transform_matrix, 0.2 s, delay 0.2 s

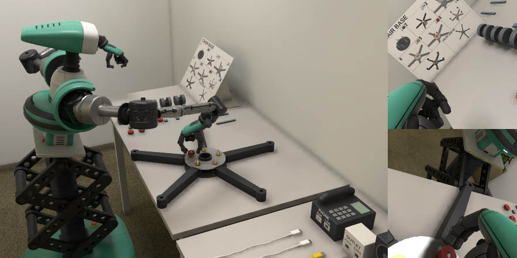R 469 -315 69, 1 0 -100, -83 55 -1, 35, tips 15 21 124, 23 72 125, 6 72 125, -10 40 66, -21 39 60. L 357 462 182, 1 1 -100, -97 26 -1, 21, tips 17 -22 107, 17 -72 108, 7 -44 75, -9 -40 66, -22 -39 60. Base. Camera -54 -1736 954, 31 83 -46, 93 -37 -3
right matrix: -0.553 -0.833 0.010 0.469 -0.833 0.553 -0.003 -0.315 -0.003 -0.009 -1.000 0.069; gripper: 0.035; thumb: 0.015 0.021 0.124; index: 0.023 0.072 0.125; middle: 0.006 0.072 0.125; ring: -0.010 0.040 0.066; little: -0.021 0.039 0.060
left matrix: -0.256 -0.967 0.014 0.357 -0.967 0.256 0.010 0.462 -0.013 -0.011 -1.000 0.182; gripper: 0.021; thumb: 0.017 -0.022 0.107; index: 0.017 -0.072 0.108; middle: 0.007 -0.044 0.075; ring: -0.009 -0.040 0.066; little: -0.022 -0.039 0.060
base: 0.000 0.000 0.000

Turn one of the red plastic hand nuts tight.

right matrix: 0.068 -0.998 0.005 0.470 -0.998 -0.068 -0.008 -0.313 0.009 -0.005 -1.000 0.064; little: -0.021 0.039 0.059
left matrix: -0.256 -0.966 0.014 0.356 -0.967 0.256 0.009 0.462 -0.012 -0.011 -1.000 0.182; thumb: 0.016 -0.022 0.107; index: 0.017 -0.071 0.108; middle: 0.006 -0.044 0.075; ring: -0.010 -0.040 0.065; little: -0.021 -0.039 0.059
